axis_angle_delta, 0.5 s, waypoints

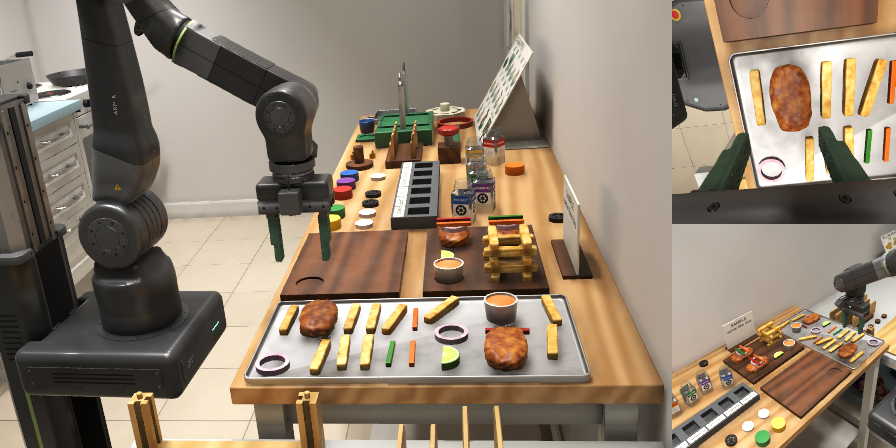R 394 -72 137, 0 0 -100, 100 2 0, 64. Base. Camera 698 -1141 580, -21 92 -34, 98 19 -9

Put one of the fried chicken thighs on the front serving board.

position: 1.3 -0.5 -8.5; rotation: -0.05 0.00 1.00 5.4
base: 0.0 0.0 0.0
